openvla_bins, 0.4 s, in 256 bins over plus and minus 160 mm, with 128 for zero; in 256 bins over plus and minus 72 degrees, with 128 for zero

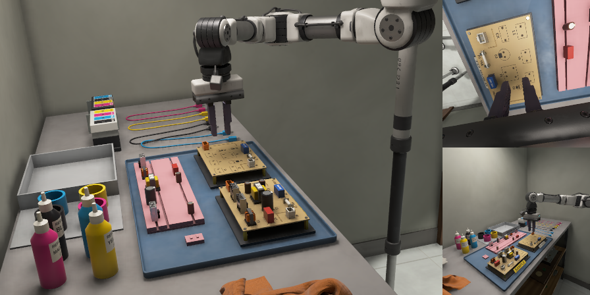R -1 -42 1204, 8 93 36, -97 15 -20, 22. Base. Camera 490, -7 -93 -36

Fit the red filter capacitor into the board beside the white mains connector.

67 158 113 128 128 128 54 128 128 128
